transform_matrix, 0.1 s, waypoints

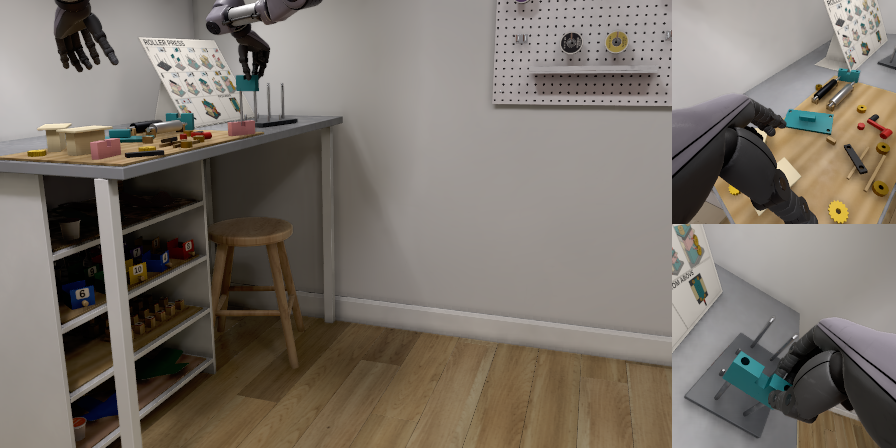R 340 -445 955, 3 -3 -100, 5 -100 3, 11, tips 16 33 124, 22 59 126, 5 59 125, -12 43 55, -28 40 50. L 159 199 1003, -11 -40 -91, -98 21 3, 96, tips 15 12 123, 26 -105 124, 5 -106 125, -16 -106 122, -40 -102 103. Base. Camera -1081 1052 998, 58 -78 -24, -81 -59 -1
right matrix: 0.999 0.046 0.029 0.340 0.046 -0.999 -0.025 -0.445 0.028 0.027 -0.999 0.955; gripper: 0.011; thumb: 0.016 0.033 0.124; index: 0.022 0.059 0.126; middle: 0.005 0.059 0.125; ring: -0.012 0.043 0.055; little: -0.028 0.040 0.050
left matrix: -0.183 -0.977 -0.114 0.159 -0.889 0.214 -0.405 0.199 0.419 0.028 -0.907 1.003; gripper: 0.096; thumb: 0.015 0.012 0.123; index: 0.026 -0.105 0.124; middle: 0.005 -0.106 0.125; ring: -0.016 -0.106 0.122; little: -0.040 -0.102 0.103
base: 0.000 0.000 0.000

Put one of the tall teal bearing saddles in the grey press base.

right matrix: 0.999 0.046 0.021 0.340 0.047 -0.999 -0.021 -0.445 0.020 0.022 -1.000 0.928; gripper: 0.000; thumb: 0.019 0.054 0.116; index: 0.021 0.046 0.121; middle: 0.005 0.050 0.121; ring: -0.012 0.042 0.056; little: -0.027 0.040 0.051
left matrix: -0.183 -0.977 -0.114 0.160 -0.889 0.214 -0.405 0.200 0.419 0.028 -0.907 1.003
base: 0.000 0.001 0.000
